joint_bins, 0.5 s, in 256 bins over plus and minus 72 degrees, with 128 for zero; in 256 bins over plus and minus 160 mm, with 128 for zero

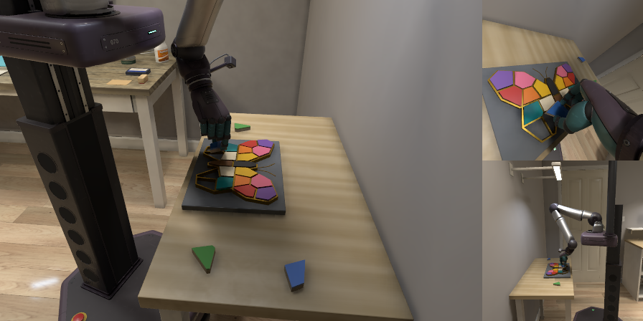R joints -7 75 29 133 55 -74 5, 315 91 68, 1 1 -100, 81 -59 0, 15, tips 15 25 124, 15 65 126, 6 44 63, -10 42 56, -22 42 51. Torso joints 847. Base. Camera 614 -515 444, -31 78 -54, 93 38 2

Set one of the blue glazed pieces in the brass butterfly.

123 135 136 118 146 124 137 0 128 128 128 128 128 128 128 128 128 128 128 128 128 128 128 128 128 128 128
